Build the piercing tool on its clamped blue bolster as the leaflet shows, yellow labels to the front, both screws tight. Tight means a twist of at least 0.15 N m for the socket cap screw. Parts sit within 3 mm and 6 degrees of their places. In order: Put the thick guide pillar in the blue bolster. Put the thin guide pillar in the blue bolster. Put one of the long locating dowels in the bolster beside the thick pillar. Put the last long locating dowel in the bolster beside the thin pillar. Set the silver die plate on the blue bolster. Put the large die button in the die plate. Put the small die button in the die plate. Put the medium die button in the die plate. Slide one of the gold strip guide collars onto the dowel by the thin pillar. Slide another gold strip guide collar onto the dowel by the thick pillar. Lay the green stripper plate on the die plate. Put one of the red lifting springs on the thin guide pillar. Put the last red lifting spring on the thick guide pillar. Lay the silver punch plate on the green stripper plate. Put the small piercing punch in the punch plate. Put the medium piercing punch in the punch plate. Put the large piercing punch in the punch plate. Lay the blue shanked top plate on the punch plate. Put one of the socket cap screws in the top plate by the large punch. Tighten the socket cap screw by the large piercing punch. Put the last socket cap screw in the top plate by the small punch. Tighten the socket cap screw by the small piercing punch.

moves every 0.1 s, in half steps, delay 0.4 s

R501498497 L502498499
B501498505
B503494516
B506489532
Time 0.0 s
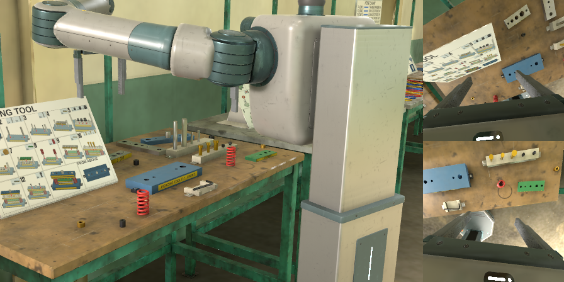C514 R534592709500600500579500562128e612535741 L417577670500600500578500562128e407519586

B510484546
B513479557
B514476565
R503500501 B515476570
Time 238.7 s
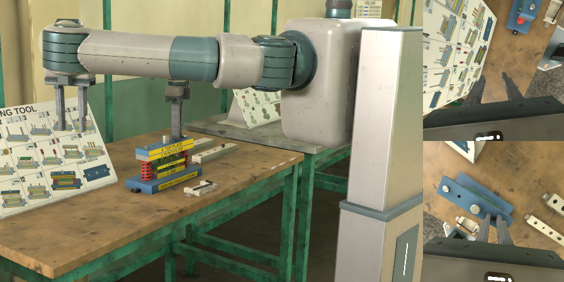C514 R473615696500600500519500598018e553545728 L404594626500600500598500481049e425530544

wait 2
R502498499500506500500
R503498501500532500500
R503498501500566500500
R503498501500602500500
R503498501500626500500
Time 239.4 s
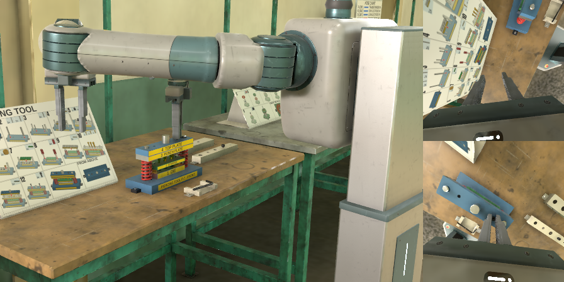C514 R473615696500600500519500598012e553545728 L404594626500600500598500481049e425530544

R503498501500640500500
R503498501500646500500
R503498501502650499500
R503498501502650499500
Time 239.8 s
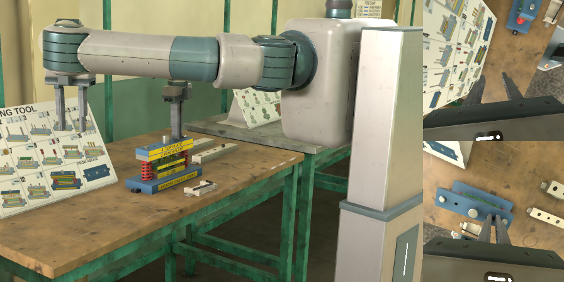C514 R473615696500600500546500589012e553545728 L404594626500600500598500481049e425530544

R503498501502650499500
R503498501500650500500
R503498501500650500500
R503498501500650500500
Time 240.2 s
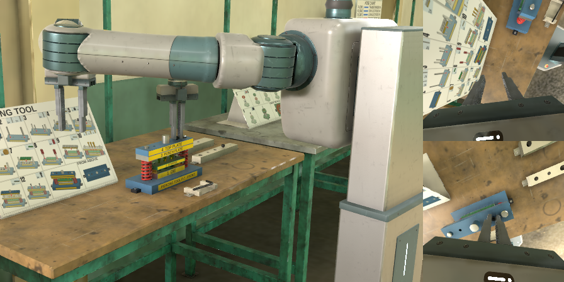C514 R473615696500600499595500531012e553547728 L404594626500600500598500481049e425530544

R503498501500650500500
R503498501500652500500
R503498501500652500500
R503498501500652500500e496524493
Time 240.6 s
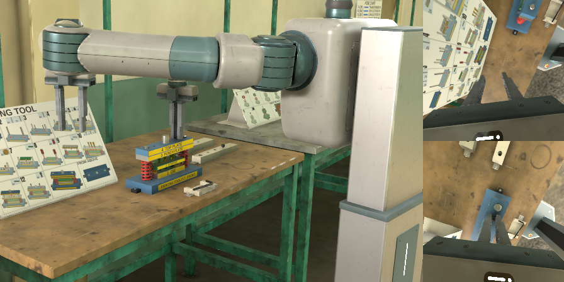C514 R473615696500600500587500451012e553549727 L404594626500600500598500481049e425530544

R503498501500650500500
R503498501500650500500
R503498501500650500500
R503498501500650500500
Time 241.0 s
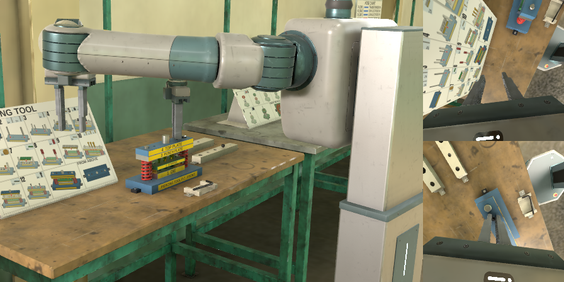C514 R473615696500600500523500403012e553551727 L404594626500600500598500481049e425530544

R503498501500650500500
R503498501500650500500
R503498501500650500500
R503498501500648500500
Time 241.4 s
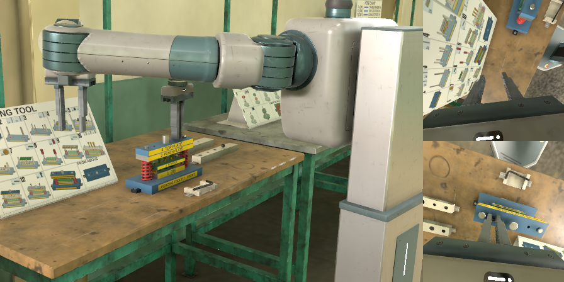C514 R473615696500600500444500417012e553554727 L404594626500600500598500481049e425530544

R503498501500638500500
R503498501500618500500
R503498501500582500500
hold
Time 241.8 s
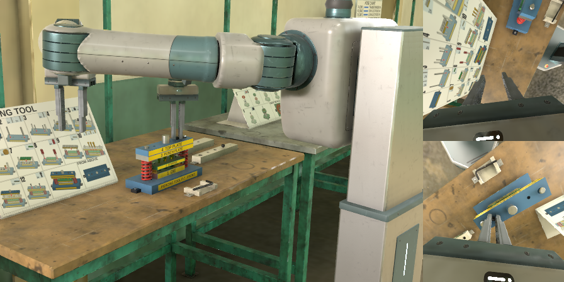C514 R473615696500600500401500485012e553557726 L404594626500600500598500481049e425530544

hold
hold
hold
hold
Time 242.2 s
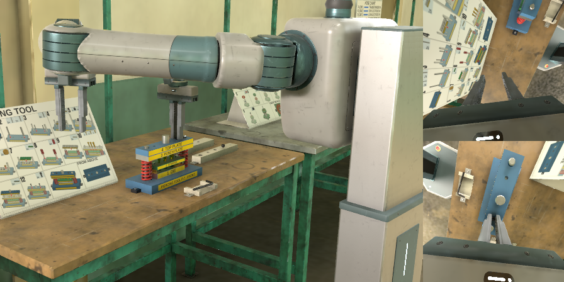C514 R473615696500600500413500550012e553560725 L404594626500600500598500481049e425530544

R503498501500500500510
R503498501500500500507
hold
R504498498
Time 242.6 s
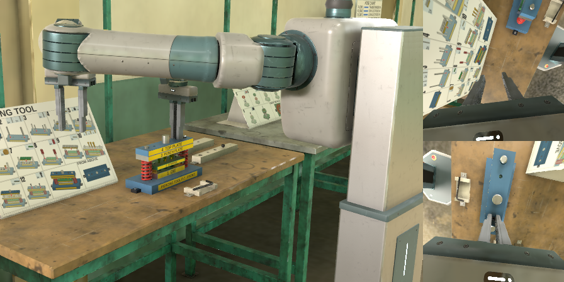C514 R473615696500600500418500557012e553561725 L404594626500600500598500481049e425530544

R504498498500494500500
R504498498500468500500
R504498498500434500500
R503498501500398500500
R503498501500374500500
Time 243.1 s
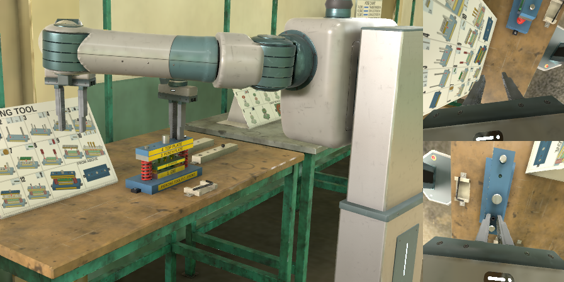C514 R473615697500600500418500557019e553561725 L404594627500600500598500481049e425530544

R503498501500360500500
R504498498500354500500
R504496498500352500500
R504498498500350500500
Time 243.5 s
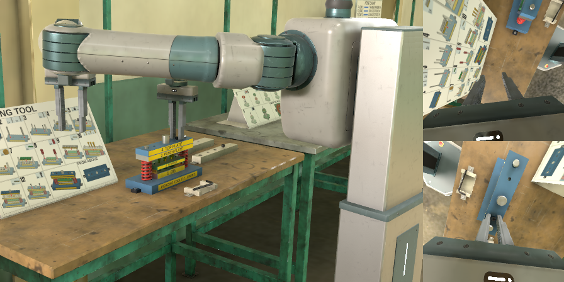C514 R473615696500600500405500532019e553559725 L404594626500600500598500481049e425530544

R503498501498350501500
R503498501498350501500
R503498501498350501500
R504498500500350500500
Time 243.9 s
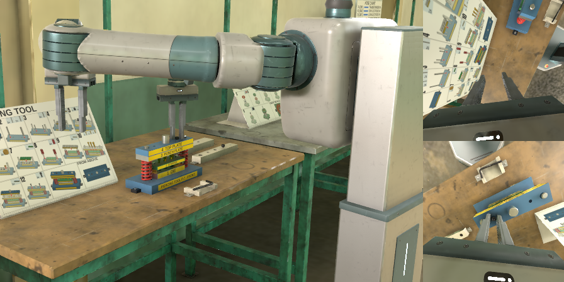C514 R473615696500600500410500456019e553556726 L404594626500600500598500481049e425530544

R503498501501350502500
R502496499500350500500
R502498499500350500500
R504498498500352500500
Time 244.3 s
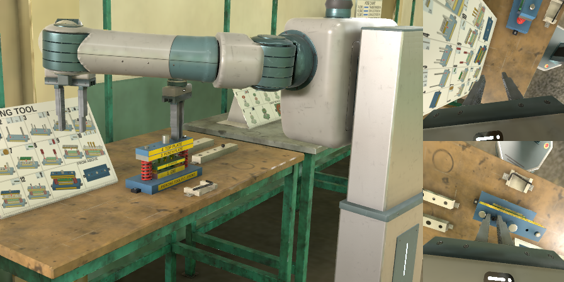C514 R473615696500600500471500404019e553553727 L404594626500600500598500481049e425530544

R503498501498352501500
R503498501498350501500
R503498501500350500500
R504498500500350500500
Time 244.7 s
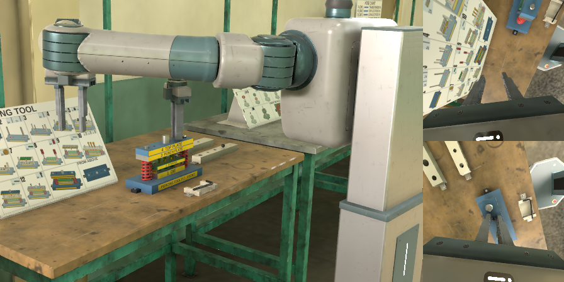C514 R473615696500600500551500414019e553550727 L404594626500600500598500481049e425530544

R504498498500350500500
R504498498500350500500
R503498501500350500500
R503498501500352500500
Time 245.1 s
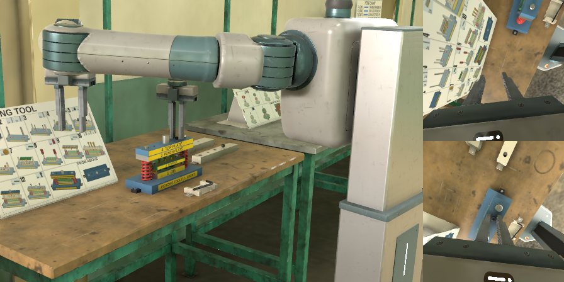C514 R473615697500600500598500478019e553548727 L404594626500600500598500481049e425530544

R503498501500364500500
R504498500500382500500
R504498498500420500500
hold
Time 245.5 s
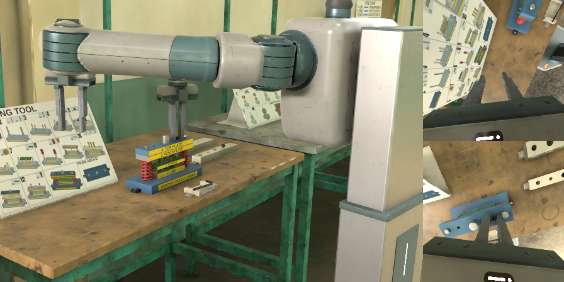C514 R473615696500600500582500557019e553546728 L404594626500600500598500481049e425530544

hold
hold
R503498501
hold
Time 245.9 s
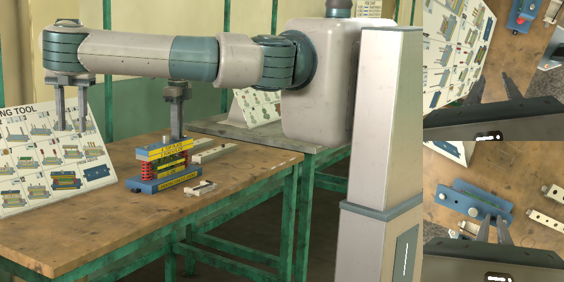C514 R473615696500600500529500596019e553545728 L404594626500600500598500481049e425530544

hold
R503498501500500500481
hold
hold
hold
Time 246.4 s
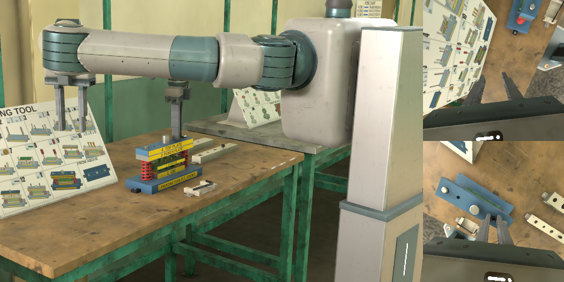C514 R473615696500600500522500598019e553545728 L404594626500600500598500481049e425530544

R503498501500504500500
R503498501500532500500
R503498501500564500500
R503498501500600500500
R503498501500626500500
R503498501500640500500
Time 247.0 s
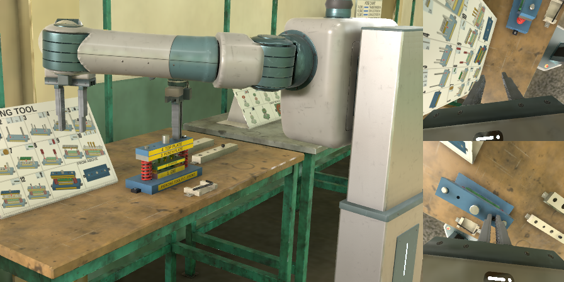C514 R473615696500600500522500598012e553545728 L404594626500600500598500481049e425530544

R503498501500646500500
R503498501500648500500
R503498501500650500500
R503498501500650500500
